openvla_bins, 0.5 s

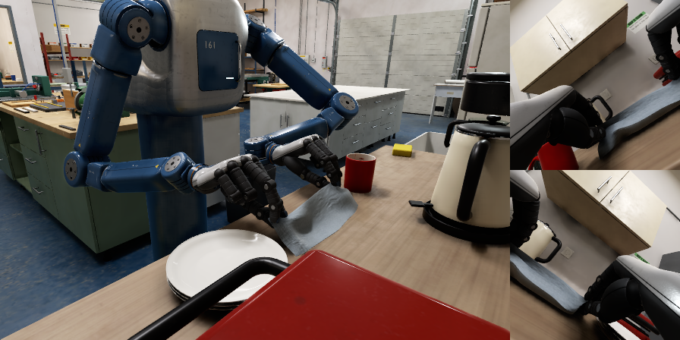R 38 88 631, 62 69 -36, 40 -68 -62, 0, tips 23 52 178, 35 70 178, 12 71 178, -15 61 79, -31 60 72. L 195 32 800, 63 69 -36, -39 68 62, 0, tips 29 -60 177, 33 -81 177, 11 -68 177, -14 -61 80, -31 -59 73. Camera 344, 0 -95 -32

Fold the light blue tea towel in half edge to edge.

115 135 144 142 124 142 0 128 128 128 128 128 128 128 128 128 128 128 128 128 128 128 114 135 143 141 123 142 0 128 128 128 128 128 128 128 128 128 128 128 128 128 128 128
